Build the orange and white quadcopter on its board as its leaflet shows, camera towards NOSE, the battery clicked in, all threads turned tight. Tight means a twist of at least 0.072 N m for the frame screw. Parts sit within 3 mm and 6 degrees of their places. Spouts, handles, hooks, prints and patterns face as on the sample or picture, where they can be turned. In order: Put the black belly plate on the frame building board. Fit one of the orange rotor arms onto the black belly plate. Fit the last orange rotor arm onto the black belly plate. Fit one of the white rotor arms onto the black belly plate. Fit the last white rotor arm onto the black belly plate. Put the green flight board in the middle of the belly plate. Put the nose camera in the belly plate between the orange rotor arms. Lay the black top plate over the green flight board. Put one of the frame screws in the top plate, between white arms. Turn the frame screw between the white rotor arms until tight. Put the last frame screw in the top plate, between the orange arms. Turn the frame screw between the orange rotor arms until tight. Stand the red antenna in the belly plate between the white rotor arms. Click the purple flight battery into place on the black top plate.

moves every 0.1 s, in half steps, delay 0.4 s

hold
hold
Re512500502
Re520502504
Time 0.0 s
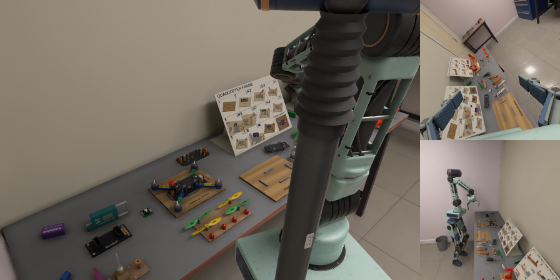C533 R584605478556557560545540420138e565527360

hold
Re515500504
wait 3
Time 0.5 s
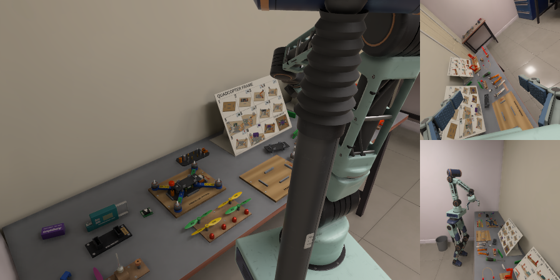C533 R584605478556557560546540420138e567527361

hold
B501499501
B503495506
B507490514
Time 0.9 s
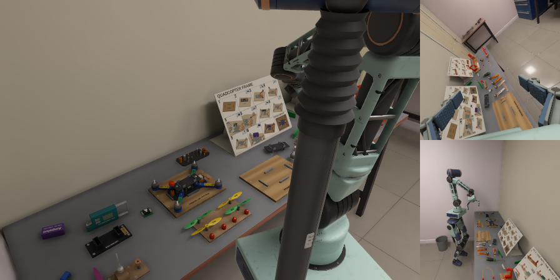C533 R584605478556557560545540420138e569527361

B511484522
B515478528
B518473534
B520470539
B522468543
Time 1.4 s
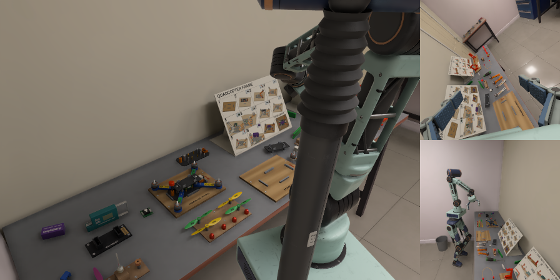C533 R583605482554557562548540422138e572527365

B524467544
B524467544
B523468543
B521470540
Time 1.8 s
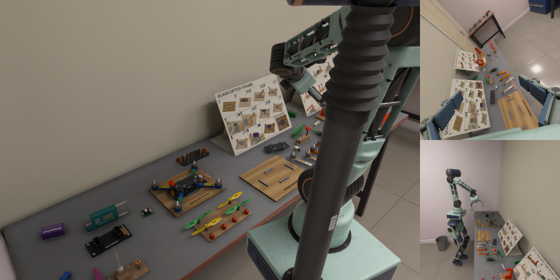C533 R579605495547557568556540427138e581527379

B519472537
B516477531
B512482525
B509487517
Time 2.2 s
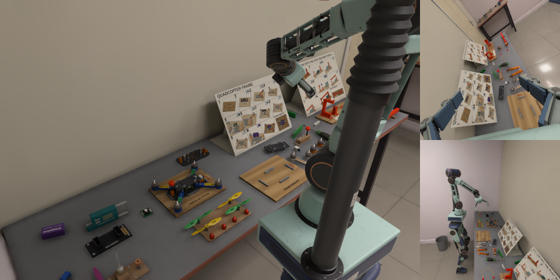C533 R571605512538557573565540435138e589527396

B505493509
hold
hold
hold
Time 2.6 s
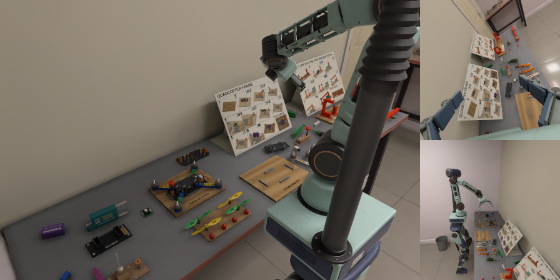C533 R565605521531557576571540442138e592527407

hold
hold
hold
R487510502499500502460
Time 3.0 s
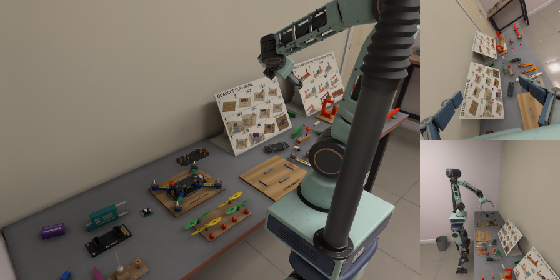C533 R564605522530557577571540442138e592527407

R474522506496500502460
R454538511485498508460
R439552514474498518460
R433562514464496524466
R430566514456494531500
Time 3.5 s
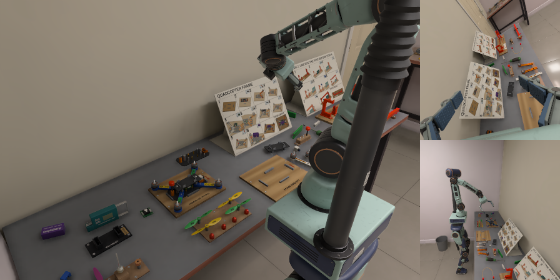C533 R562607523530558576571540442136e589526409

R427566514456492536500
R426564516459492536500
R422568515465494536500e443516570
R416576515472494534500e455520577
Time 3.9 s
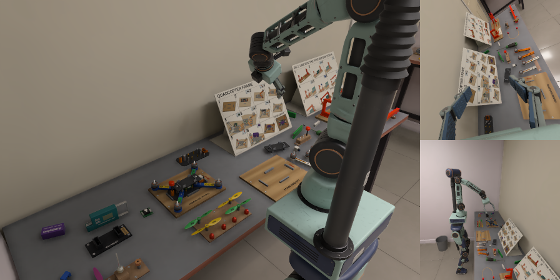C533 R549619525519577561567535435087e577526419

R415580517482494527500
R412578517491496516500
R412578514498498509500
R412576514499500507500
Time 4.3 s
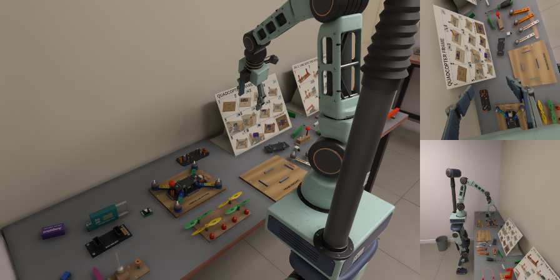C533 R531634528495593536562531428088e564529433

R409574515
R406574515498500499500
R405570514492500491500
R405570514485500487500
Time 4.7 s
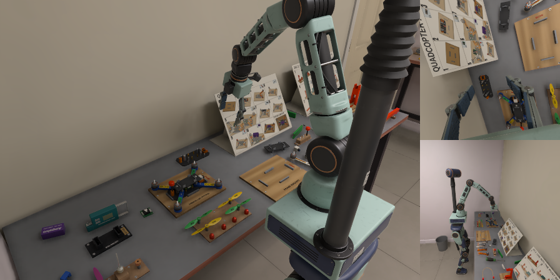C533 R512651532485594529560532427088e552536447

R408568516478500486500e415598554
R412568514473500488500
R419568512475500489500
R430570511478502492500
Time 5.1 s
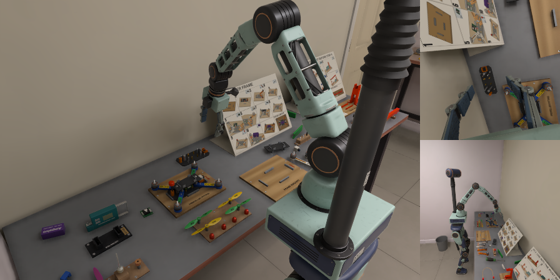C533 R491667535488596524561526425088e533551458

R447562510485500496500
R472548508
R489528504
R496510502
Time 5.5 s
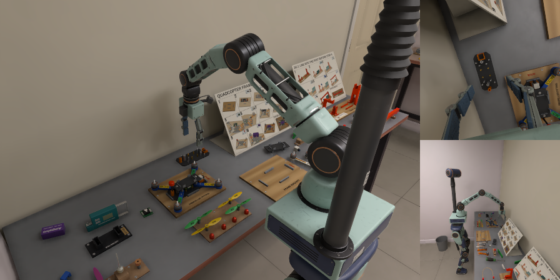C533 R473682537499600505562504422088e519579471

hold
R500498500500500500500
R500498500
hold
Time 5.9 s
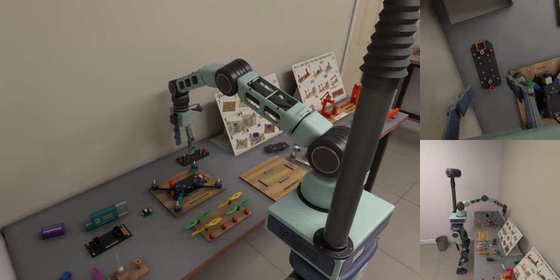C533 R468691538500600500562500422088e517588474

hold
R500514500
R501528498
R501546498
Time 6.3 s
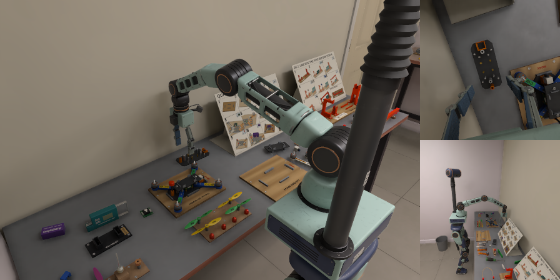C533 R467691538500600500562500422088e517588474

R500554500500502503500
R500548500
R500534500
R500522500
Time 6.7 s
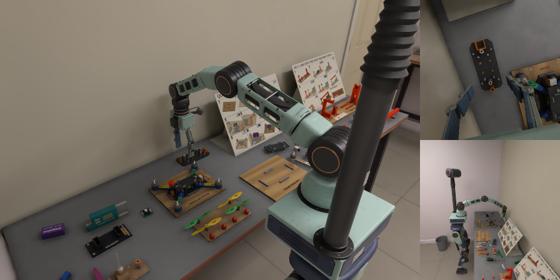C533 R468697538500600500562500422088e517591474

R500516500
R500508500
hold
R500500500500500500477
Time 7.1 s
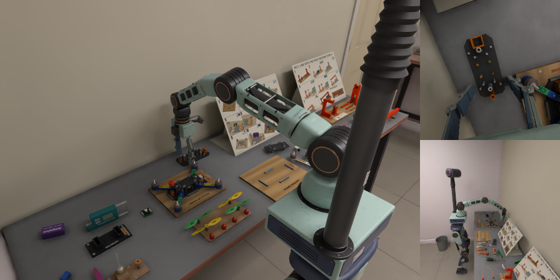C533 R467705538499600500562500421088e516596476

hold
hold
hold
hold
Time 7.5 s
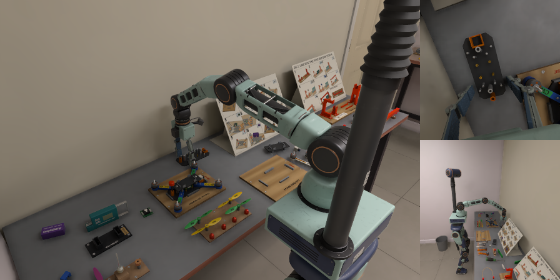C533 R467706538499600500562501421086e516597476

hold
hold
hold
R500490500
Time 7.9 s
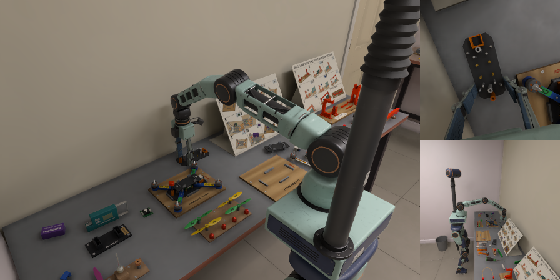C533 R467706538499600500562500421071e516597476

R501472498
R503444497503500503500
R509422492506500505500
R523412483512500508500e519386456
R537414471518500513500e532368443
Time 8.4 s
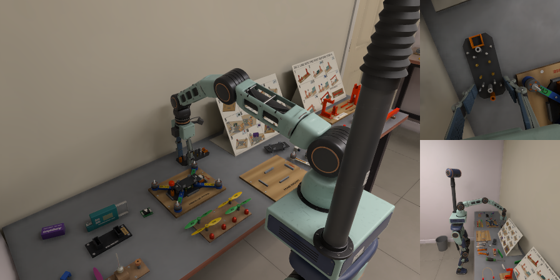C533 R468704538499600500562500421071e516594475

R554424462520500514500e550368438
R570436452518500516500e564378437
R583454445518500513500
R596470440518500510500
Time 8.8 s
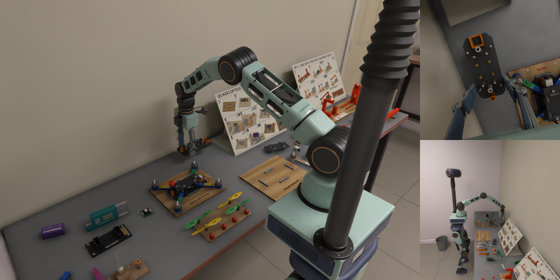C533 R472686534491599510561513422071e522570467

R601488439512500505500
R603502443503500497500
R608510450498500493500
R610512454496500492500
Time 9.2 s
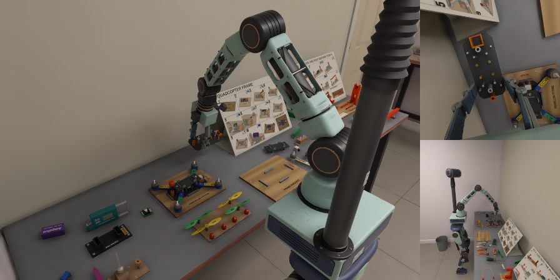C533 R490675523480595525559532426071e538546454

R611512458489500488500
R613512459480500483500
R612516464477500481500e517496504
R612520464476500482500e514502514
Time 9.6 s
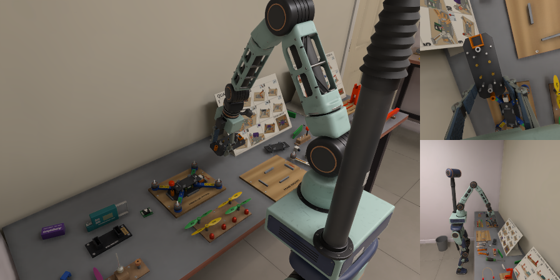C533 R514676512482595527560532427071e551538450

R606532464476500485500e517510530
R601548468479500490500e521520544
R583562473485498493500
R554572483493500496500
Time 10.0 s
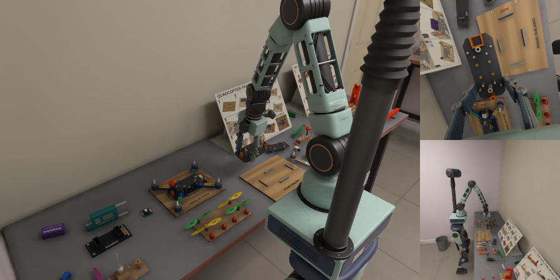C533 R539679505494599512563513423071e558536451

R529566491497500497500
R511550496
R501526498
R500508500
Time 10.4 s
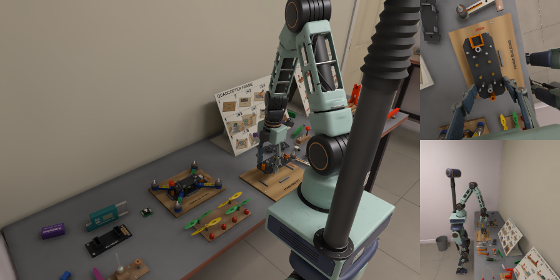C533 R556692499499600501564501423071e562542463

hold
hold
hold
R499502502
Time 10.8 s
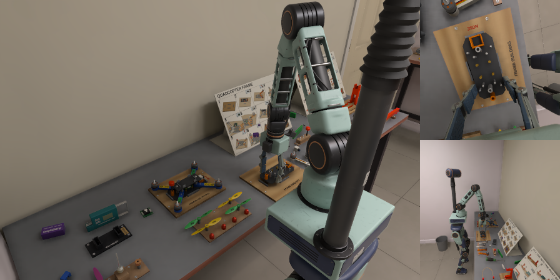C533 R558700499499600500564501423071e562547469

R497506503
R499510504
R499508504501500498500
R500506503
R499504502
R500506500
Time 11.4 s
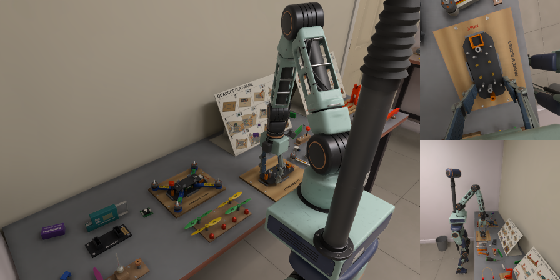C533 R558701499499600500564501423071e561548471

R500508500
R500510500
R500508500
R500504500
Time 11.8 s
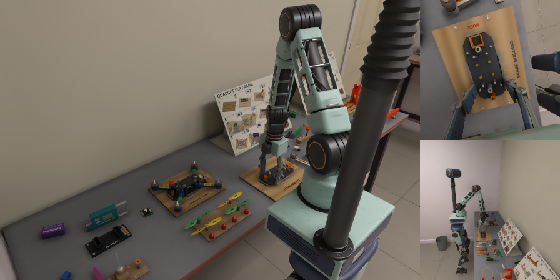C533 R558702500500600501564501423071e561549472

hold
hold
R500502500500500500510
hold
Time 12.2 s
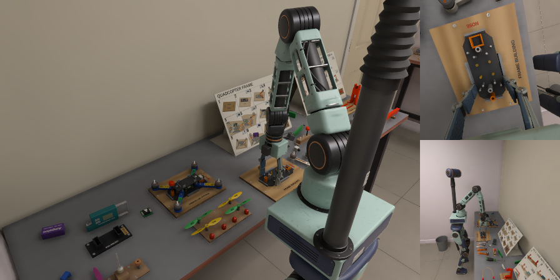C533 R557704500500600501564501423071e561550473

hold
hold
R501496498
R500482500
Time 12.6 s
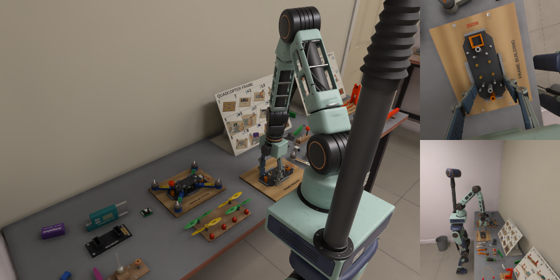C533 R557704500500600501564501423081e561551473

R502462501500502500460
R509434505503506500460
R521416512506512502460
R548414527512528505460
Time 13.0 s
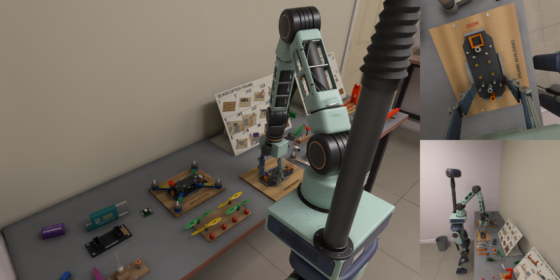C533 R558703500500600501564501423081e561549472

R574426539516542506500
R586450550519554506500e531476463
R591472554520560504500e523490488
R591488556519562503500e525502508
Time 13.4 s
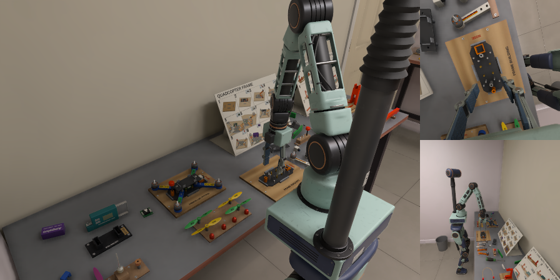C533 R563686503498600506555506416049e567538458

R594494559516564506500e527510520
R594498562516564509500e529514527
R594500562515564510500
R590504561505562512500
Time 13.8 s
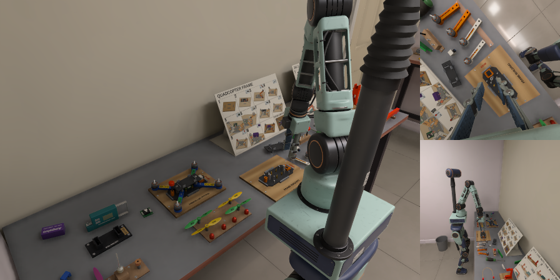C533 R582678515500598521514521403034e574536454

R588508564496560520500
R586518565488556527500
R585530561484550528500
R573548554485538527500
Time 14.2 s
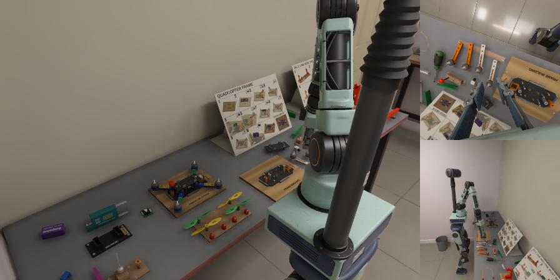C533 R603678529503596528465527410034e580540462

R555556544489522519500
R532552527494510510500
R512538510499504504500
R502518501
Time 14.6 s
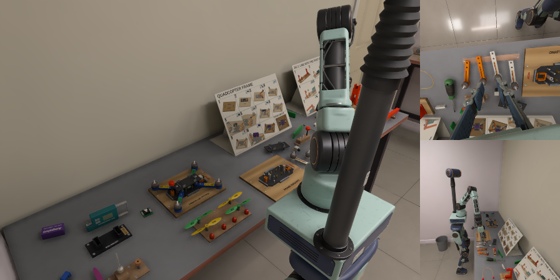C533 R620685543491598516430506428034e590555480

hold
hold
hold
hold
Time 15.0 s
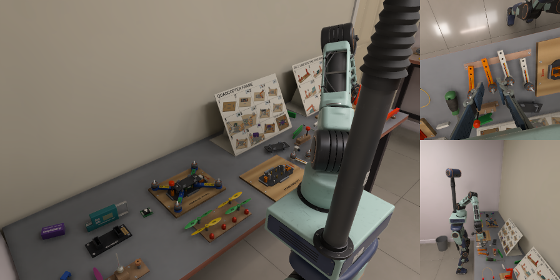C533 R625693547486598513427499432034e596565486

R499504502
R499518502
R499532502
R499542502e501526517
R500544500
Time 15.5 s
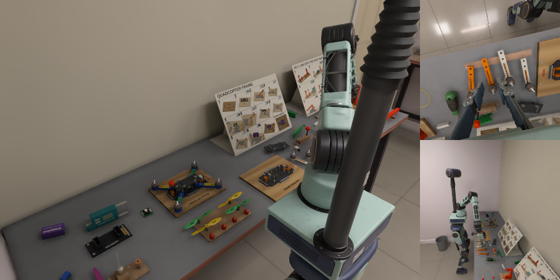C533 R624693547487598514427500432034e595565486

R500534500
R500522500
hold
R500502500
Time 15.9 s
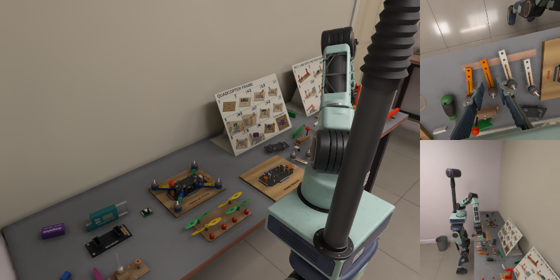C533 R624701547487598514427499432034e596570489

hold
R500500500500500500475
hold
hold
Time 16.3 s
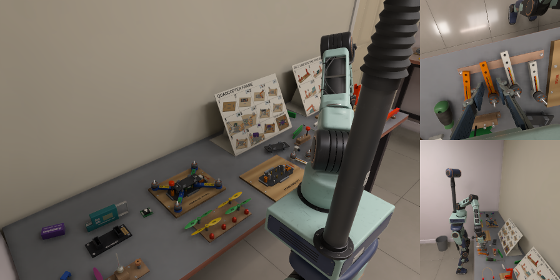C533 R624705547487598514427500432034e597572490

hold
hold
hold
hold
hold
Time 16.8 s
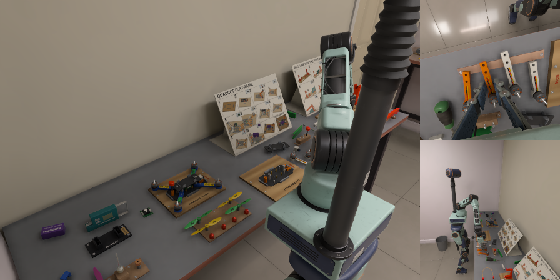C533 R624705547487598514427500432015e597572490

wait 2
R500484500
R498466499
R494440498503504497500
R484422494506512492500
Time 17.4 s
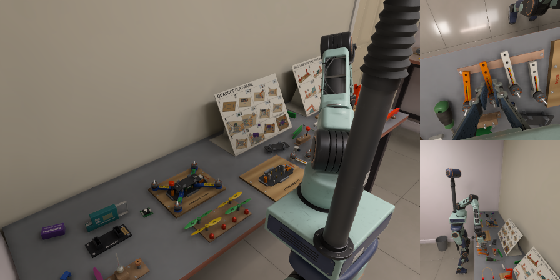C533 R624705547487598514427500432015e597572490

R458412488509526489500
R432418479511538491500
R408438472510546495500
R395464466505548504500
